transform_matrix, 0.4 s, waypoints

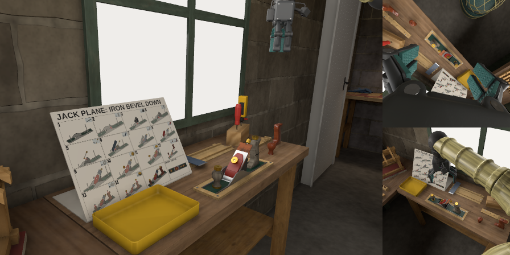R 659 -323 441, 0 0 -100, 1 100 0, 112. Base. Camera 773 658 426, 17 -95 -26, -98 -18 3
matrix: -1.000 0.005 0.000 0.659 0.005 1.000 0.001 -0.323 0.000 0.001 -1.000 0.441; gripper: 0.112
base: 0.000 0.000 0.000

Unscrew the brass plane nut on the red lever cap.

matrix: -0.906 0.405 -0.126 0.696 0.417 0.904 -0.095 -0.311 0.076 -0.139 -0.987 0.382
